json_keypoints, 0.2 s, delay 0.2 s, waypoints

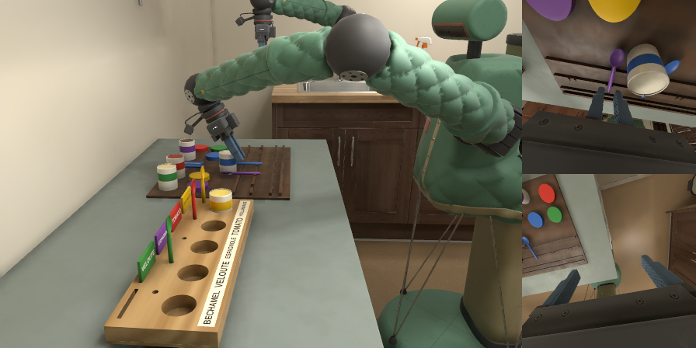R 703 -233 294, 0 0 -100, 0 -100 0, 110. L 742 222 72, -48 3 -88, -6 -100 0, 18. Base. Camera 595 1368 429, 7 -94 -34, -100 -7 -1
{"right": {"points": [702.8, -232.5, 413.8, 702.7, -167.5, 293.7, 702.6, -297.5, 293.8]}, "left": {"points": [798.7, 218.8, 177.8, 740.4, 203.6, 72.3, 742.7, 241.3, 72.4]}, "base": [0.0, 0.0, 0.000]}

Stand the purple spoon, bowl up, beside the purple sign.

{"right": {"points": [703.4, -231.7, 413.7, 703.3, -166.8, 293.6, 703.3, -296.8, 293.8]}, "left": {"points": [798.9, 222.3, 166.1, 742.2, 204.2, 60.2, 742.4, 241.9, 60.4]}, "base": [-0.1, -0.2, 0.000]}
